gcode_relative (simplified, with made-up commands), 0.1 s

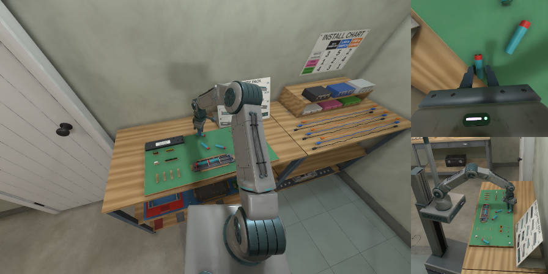R 630 169 55, 0 0 -100, -95 32 0, 28. Base. Camera 2 149 721, 66 -1 -75, -2 -100 0

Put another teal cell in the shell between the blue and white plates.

G91 G1 X0.1 Y0.1 Z-4.7
